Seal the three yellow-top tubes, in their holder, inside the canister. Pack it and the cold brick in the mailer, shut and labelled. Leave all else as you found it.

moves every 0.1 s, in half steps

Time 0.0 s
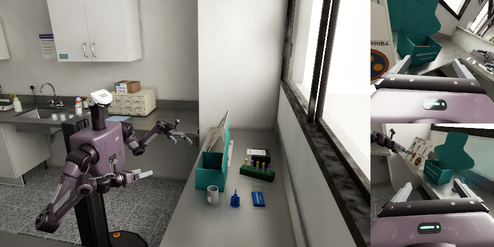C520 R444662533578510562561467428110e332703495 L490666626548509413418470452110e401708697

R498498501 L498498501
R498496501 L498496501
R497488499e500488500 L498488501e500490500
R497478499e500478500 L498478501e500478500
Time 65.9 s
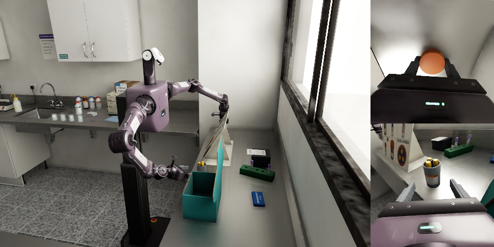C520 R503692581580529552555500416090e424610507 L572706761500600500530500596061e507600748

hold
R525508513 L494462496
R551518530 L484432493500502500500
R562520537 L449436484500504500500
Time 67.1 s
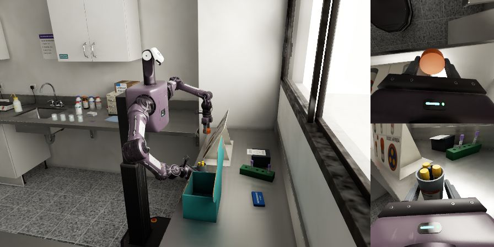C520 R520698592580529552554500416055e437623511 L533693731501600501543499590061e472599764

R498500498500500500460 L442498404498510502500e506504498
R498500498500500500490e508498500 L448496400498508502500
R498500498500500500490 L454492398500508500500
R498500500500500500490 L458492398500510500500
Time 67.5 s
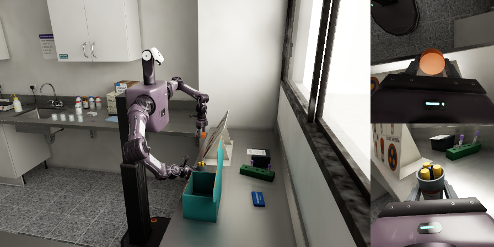C520 R520698591580529552554500416053e438623510 L523692710501600501549499587061e477599763

L463490395498510500500
L469486395498510500500
Re502500500 L471484393500510500500e612480447
L477482393500508500500
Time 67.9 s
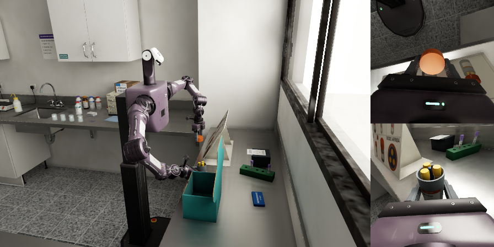C520 R520698592580529552554500416053e438623510 L516689687501600501556499583061e497596755

L481480393500508500500
L483480393498508502500
L487478392498508502500e592480396
L491476390498508500500e581468382
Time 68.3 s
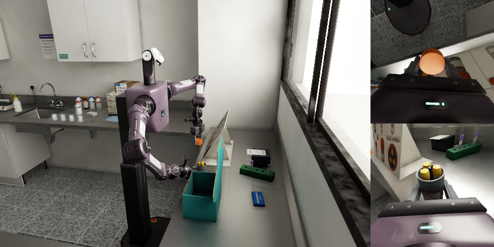C520 R520698592580529552554500416053e438623510 L514685663500600500561500580061e520592734

L495476392500508500500e567460375
L497476392500510500500e551470382
L497476392498510500500e533468382
L499480392498508500500e521466385
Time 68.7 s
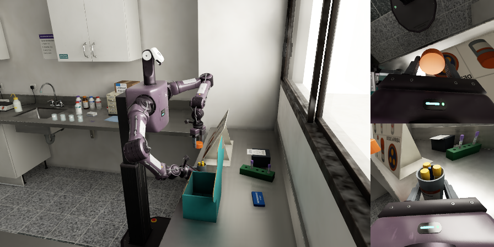C520 R520698591580529552554500416053e438623511 L514680642500600500565500576061e532584707

L503480394500508498500e511474389
L503482394500508500500e503488394
L505486394498506500500e498496404
L505492392498506500500e492502404
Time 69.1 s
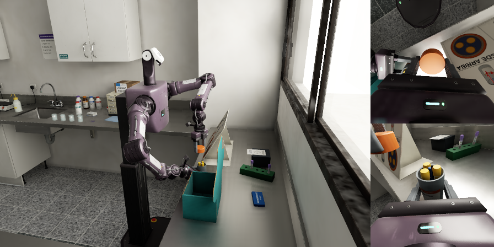C520 R519698591580529552554500416053e438623510 L515677615500600501570499572061e533580684

L505496394498508500500e484504403
L504500398498506500500
L502506406498504498500
L501518432500504498500
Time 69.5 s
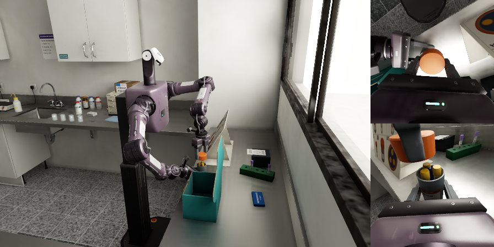C520 R519698591580529552554500416053e438623510 L516678593500600500573499569061e528582663

L500524460
L501518484
hold
hold
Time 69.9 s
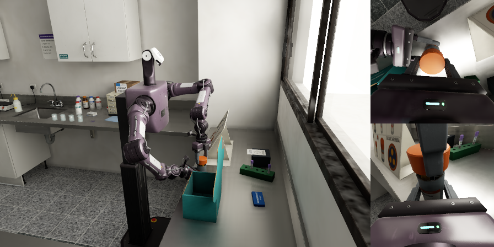C520 R519698591580529552554500416053e438623510 L516681589501600501573499568061e526585657

hold
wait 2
L500498504
L500500508
hold
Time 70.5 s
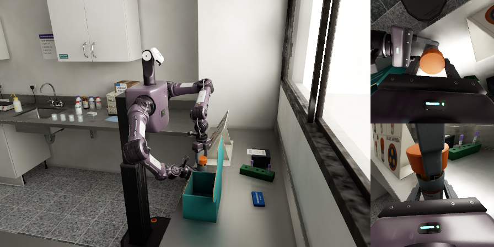C520 R519698591580529552554500416053e438623510 L517681590501600501573499568061e527585657

hold
hold
L502508504492502508500
L504518506487502517500
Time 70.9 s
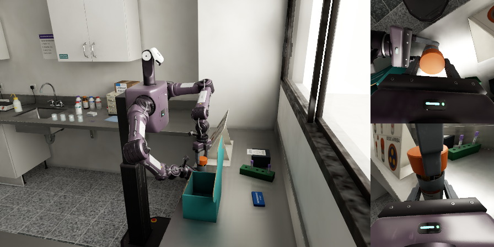C520 R519698591580529552554500416053e438623510 L517682590496600497574504568061e528586659

L502516508489500517500
L500510504493500512500
L496504500494500506500
L492500498498500502500
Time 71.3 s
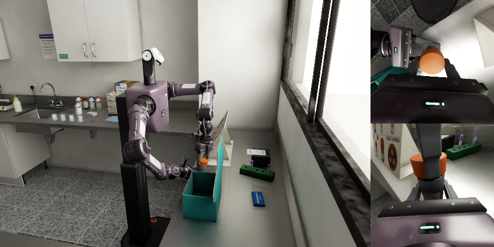C520 R519698591580529552554500416053e438623510 L517685590489599492573514567061e530590665

L492498498
L494500500502500498500
L496502502506500492500
L498504502507500488500
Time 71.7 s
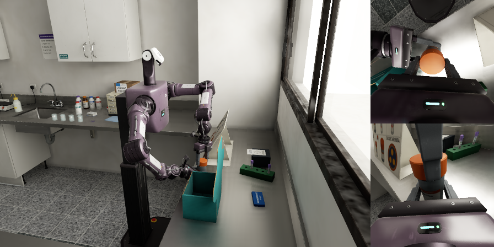C520 R519698591580529552554500416053e438623510 L517685590493600495573509568061e530589663

L498506502509500486500e485486467
L498510502509500488500
L500512504
L500514504502500498500
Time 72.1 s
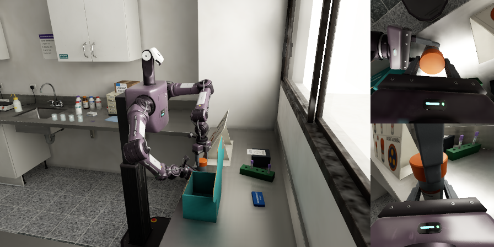C520 R519698591580529552554500416053e439623511 L516685590499600499574501568061e527587658

hold
hold
L500496504
L500482506
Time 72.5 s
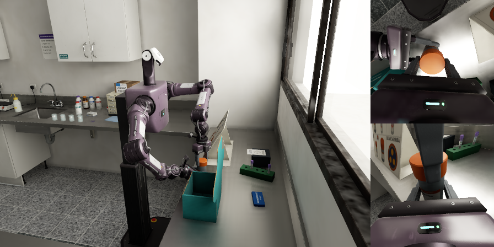C520 R519698591580529552554500416053e438623510 L517684590500600499574500568061e527587658

L500480504
L498488504
hold
hold
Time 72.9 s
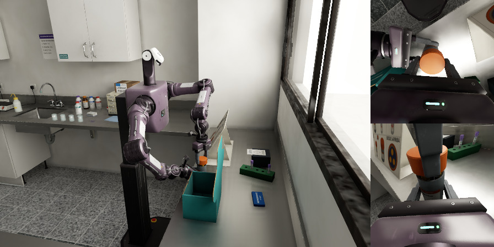C520 R519698591580529552554500416053e438623510 L517682590500600500573500568061e527585658

L500504502494500508500
L502510504491500514500
L502512506491500514500
L500508504493500512500
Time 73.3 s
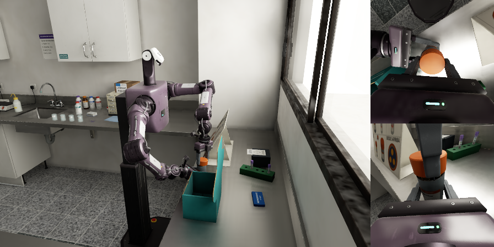C520 R519698591580529552554500416053e438623510 L517684590491599494573511568061e529588663

L496504500
L492500498
L492500498
L496500500502500496500
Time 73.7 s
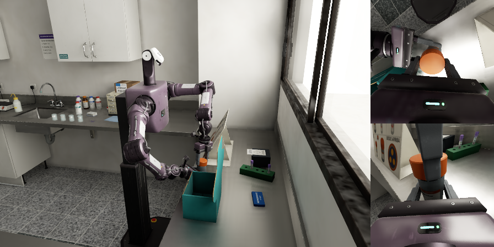C520 R519698591580529552554500416053e438623510 L516684590490599493573512567061e530589664

L498502502504500492500
L498504502507500488500
L498504502509500488500
L500508504509500488500
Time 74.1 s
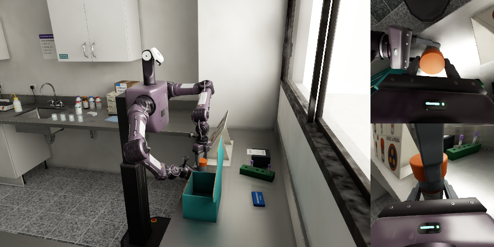C520 R519698591580529552554500416053e438623510 L516685589498600498573502568061e528588659

L500510504
L500514506
hold
hold
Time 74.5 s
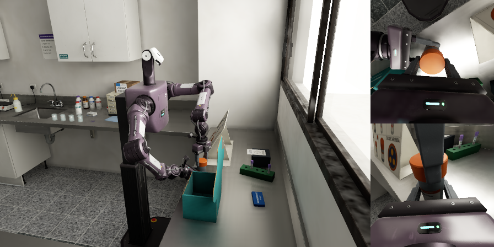C520 R519698591580529552554500416053e438623510 L516685589500600499574501568061e527587658

L500496506
L500480506
L500478502
hold
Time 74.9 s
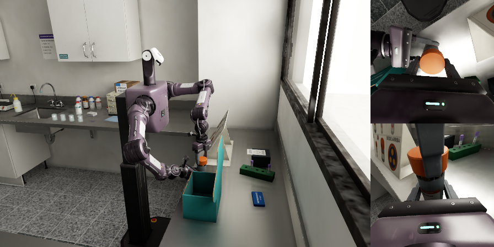C520 R519698591580529552554500416053e438623510 L517682590500600500573500568061e527586658

hold
hold
L498502504494498506500
L498506504489498515500e513508527
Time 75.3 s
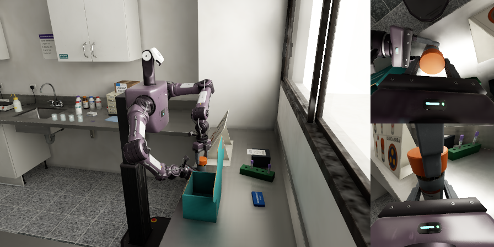C520 R519698591580529552554500416053e438623510 L517682590498600499573502568061e528586659

L500506504489500517500
L500506502493500512500
L496504500496500506500
L492500498
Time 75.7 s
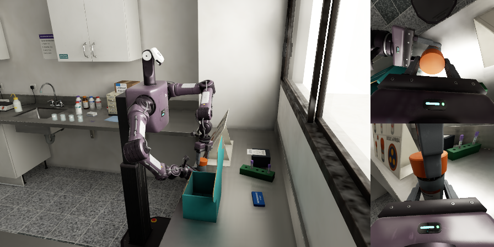C520 R519698591580529552554500416053e438623510 L516684590489599493572513568061e530588664

L492500498
L494500500502500496500
L496502502504500492500
L498504502507500488500
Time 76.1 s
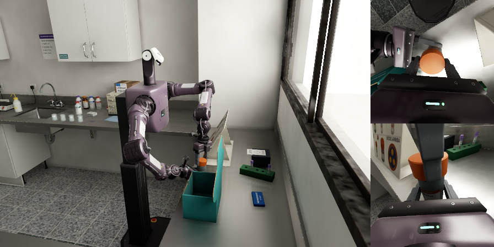C520 R519698591580529552554500416053e438623510 L516684589493600495573508568061e529588662

L500504502509500486500
L500506502507500488500
L500506504504500492500
L500508504
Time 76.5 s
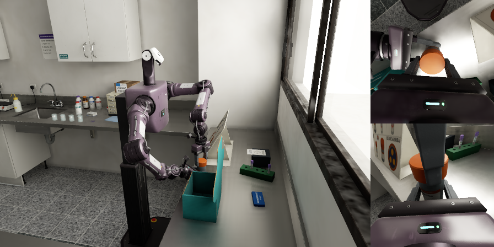C520 R519698591580529552554500416053e438623511 L516685589502600500573499568061e526587656

hold
hold
L500506504498544502500
L500506504500588502500
